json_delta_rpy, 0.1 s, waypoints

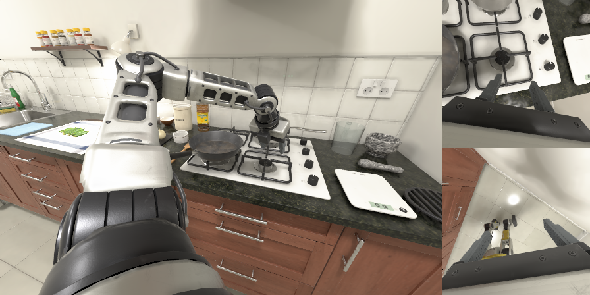R 389 -308 285, 0 0 -100, 0 -100 0, 110. L 479 470 155, 48 19 -86, 40 -92 2, 59. Camera 81 82 423, 40 79 -46, 89 -45 0

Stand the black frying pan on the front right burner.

{"right": {"position": {"x": 0.0, "y": 0.1, "z": 0.0}, "rotation": {"roll": -0.1, "pitch": -0.1, "yaw": 0.0}}, "left": {"position": {"x": -58.2, "y": 40.6, "z": 0.0}, "rotation": {"roll": -0.4, "pitch": 0.6, "yaw": 2.1}}}
